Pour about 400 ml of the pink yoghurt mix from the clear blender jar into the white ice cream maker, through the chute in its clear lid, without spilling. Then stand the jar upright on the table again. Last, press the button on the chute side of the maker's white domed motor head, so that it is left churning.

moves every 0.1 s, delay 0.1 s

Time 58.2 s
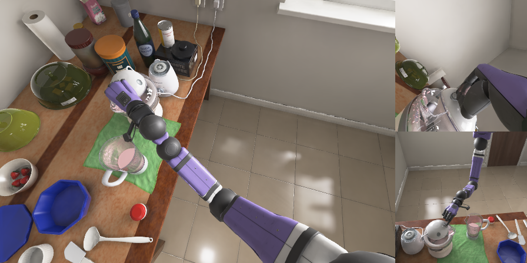C567 R425618344462565566439429535000t522545580i518550619m506536586r491531578l480532571e518637250

R501504504
R501504504
R501505504i499500500
R500500500500500500500
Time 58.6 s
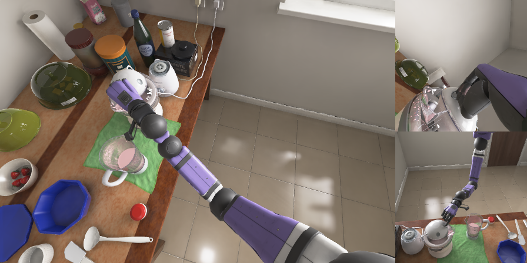C567 R425619345462565566439429534000t522545580i518550619m506536586r491531578l480532571e518637251

hold
Ri500499500
hold
hold
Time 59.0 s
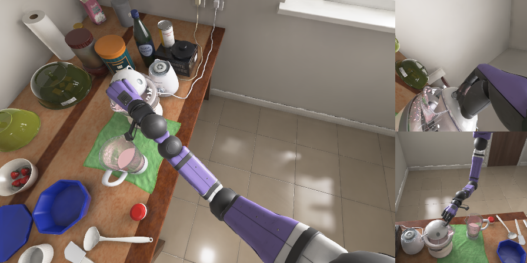C567 R425619345462565566439429534000t522545580i518550619m506536586r491531578l480532571e518637251

hold
R500500499i500499500
R499497496
R499493491
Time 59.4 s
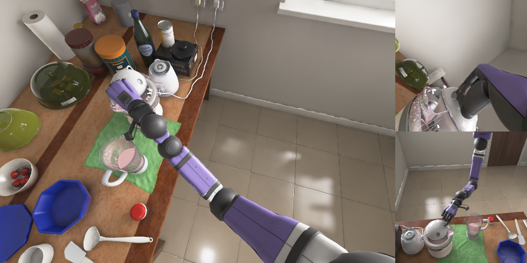C567 R425618345462565566439429534000t522545580i518550619m506536586r491531578l480532571e518637251

R499484482
R501477472
R504472466
R508473465
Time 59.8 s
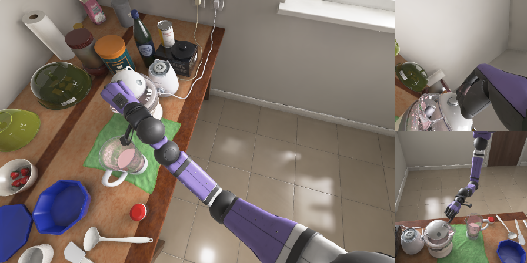C567 R425612338462564566439429534000t522545580i518550619m506536586r491531578l480532571e517638248

R510475468
R511480473
R509486481
R506492489
